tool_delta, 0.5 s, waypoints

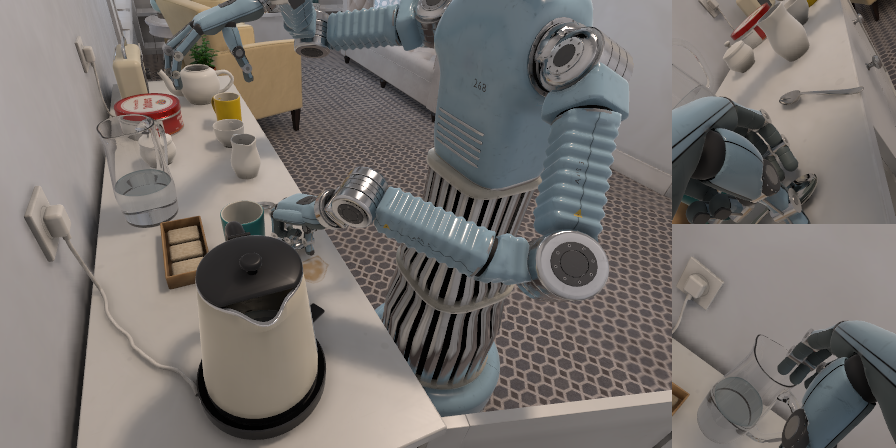R -226 240 769, 0 100 0, -92 0 -38, 108, tips 16 23 126, 25 155 127, 7 155 127, -11 156 122, -28 156 103. L -54 503 603, 1 100 -1, 72 -2 -69, 47, tips 16 -57 128, 25 -121 127, 7 -121 127, -9 -63 71, -21 -61 62. Camera 902, 2 60 80, 100 -4 0

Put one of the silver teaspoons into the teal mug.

R500500500 L500500510500500500501t500501500i500500500m500500500r500500500l501500500
